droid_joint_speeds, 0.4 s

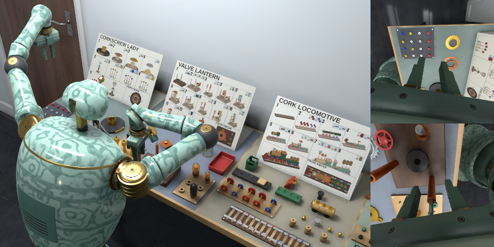R joints 115 25 -87 129 -116 110 -32, 373 -59 84, 0 0 -100, -98 -19 0, 46. L joints 151 57 -116 48 163 -154 -54, 516 579 284, -1 0 -100, 97 -26 -1, 28. Torso joints 169. Base. Camera -682 -953 1299, 67 43 -60, 55 -84 2

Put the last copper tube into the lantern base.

[0.09, 0.00, 0.08, -0.04, 0.11, 0.07, -0.05, 0.58, 0.00, 0.00, 0.00, 0.00, 0.00, 0.00, 0.00, 0.75, 0.000, 0.000, 0.000, 0.000]
